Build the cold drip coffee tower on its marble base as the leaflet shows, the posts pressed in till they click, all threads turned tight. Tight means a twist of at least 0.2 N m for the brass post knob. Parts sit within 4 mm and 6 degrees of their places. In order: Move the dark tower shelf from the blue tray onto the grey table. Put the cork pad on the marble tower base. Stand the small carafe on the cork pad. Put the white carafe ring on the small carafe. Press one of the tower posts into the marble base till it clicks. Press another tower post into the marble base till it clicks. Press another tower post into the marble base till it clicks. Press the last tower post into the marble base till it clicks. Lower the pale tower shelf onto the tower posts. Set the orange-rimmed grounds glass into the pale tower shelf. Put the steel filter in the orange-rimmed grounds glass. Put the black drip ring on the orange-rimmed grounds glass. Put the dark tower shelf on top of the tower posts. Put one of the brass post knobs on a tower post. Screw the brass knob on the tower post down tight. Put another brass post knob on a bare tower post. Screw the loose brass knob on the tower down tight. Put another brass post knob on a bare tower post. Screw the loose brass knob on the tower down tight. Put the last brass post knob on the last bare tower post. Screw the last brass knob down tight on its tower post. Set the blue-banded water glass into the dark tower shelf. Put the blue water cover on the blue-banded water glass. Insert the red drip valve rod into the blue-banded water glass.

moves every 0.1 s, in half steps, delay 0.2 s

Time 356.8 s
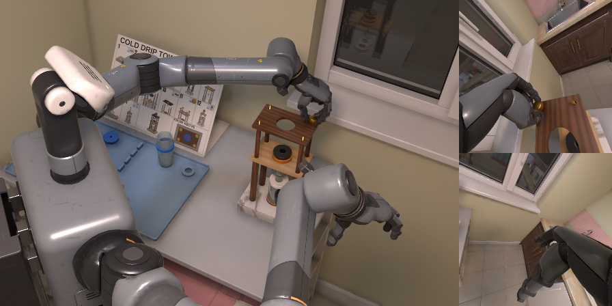C547 R566748428500600500591500541096t517487622i529606623m506607625r482607621e510706331 L561793558499600503402499520014t517469623i525435625m506442624r487459559e451748544

L498496495497568501500r500499498
L496496494498528499500
R496498500
hold
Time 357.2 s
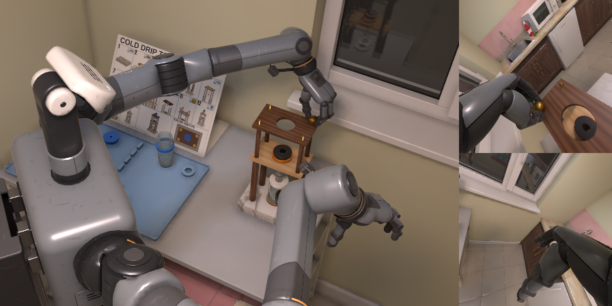C547 R567748428500600500591500541096t517487622i529606623m506607625r482607621e510706331 L562793558501600502424500565014t517470623i525436625m506443624r487458557e465741536

L496496500500500500500
hold
R497498497 L494496498
hold
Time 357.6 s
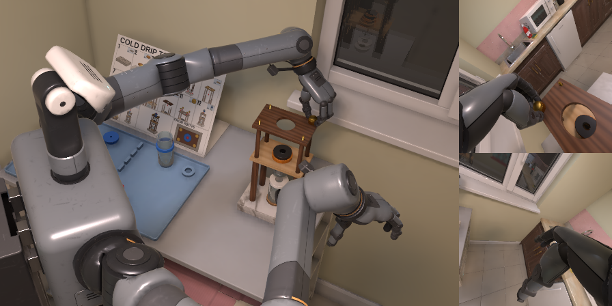C547 R566748428500600500591500541096t517487622i529606623m506607625r482607621e510706332 L562793558502600502424500565014t517470623i525435625m506442624r487458556e466741535

Lt501491497r500499500
Lt501495499i500505499m500502499
Lt500501500i500499500m500499500r500501500
Lt500501500r500501500
Lt500502500i500499500m500499500
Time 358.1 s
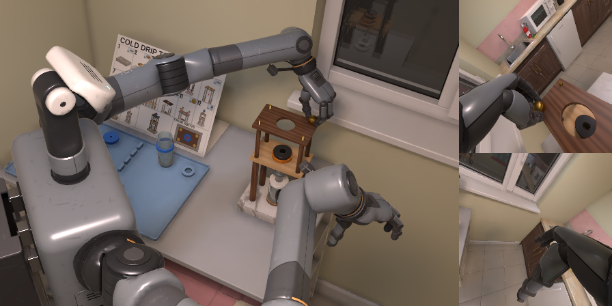C547 R566748428500600500591500541096t517487622i529606623m506607625r482607621e510706331 L562793558502600502424500565015t517470623i525435625m506442624r486457556e465741536

Lt500502500i500499500m500498500
Lt500504500i500498499m500497499
Li500497499m500491499r500501504
Lm500490499r500502506
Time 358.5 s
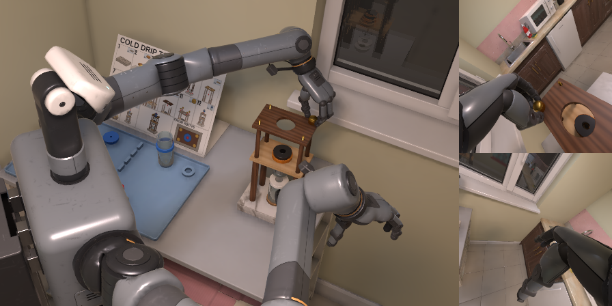C547 R566748428500600500591500541096t517487622i529606623m506607625r482607621e510706332 L561792559502600502424500565020t516472623i525431625m506439625r487458556e465741536

Lm500491500r500502506
R499500497 L501500498i500501500m500497500r500501506
L502500496498490504500i500502500m500501500r500500505
L498500495496476505500m500503500
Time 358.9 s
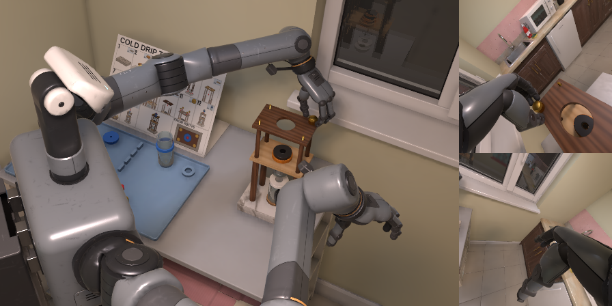C547 R566748428500600500591500541096t517487622i529606623m506607625r482607621e510706331 L561792558502600502424500565029t516475623i526429624m506429624r487460562e465741536

L494500498497454503500
R497498501 L493500501499430502500
L494500498500414500500
R497498501 L497498497500408500500
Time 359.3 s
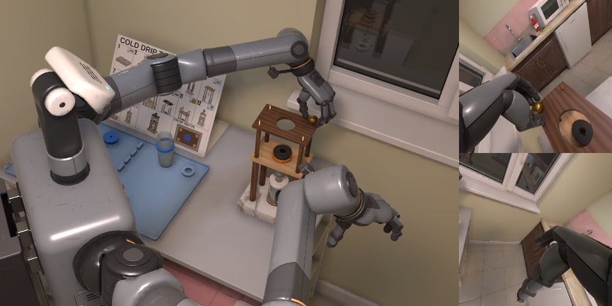C547 R566748428500600500591500541096t517487622i529606623m506607625r482607621e510706331 L561792558498600501410498543027t516475623i526431624m506431624r487460567e455746542

L500500496500406500500
L503502497501404498500m500501500
L503500499501404498500i500502500
L500500500500404500500
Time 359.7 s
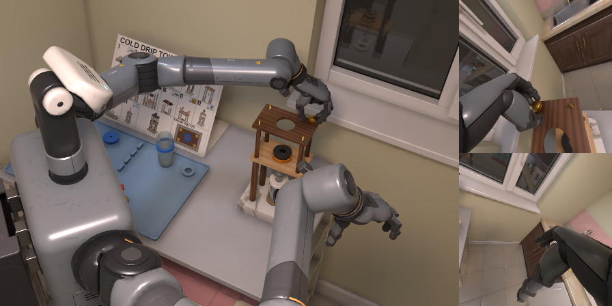C547 R566748428500600500591500541096t517487622i529606623m506607625r482607621e510706331 L560792557498600500403498476028t516475623i526430625m506431624r487460567e448750545

L500500500502406501500
L500500500502406501500e564502459
L503500499501406503500
L503500499501406503500
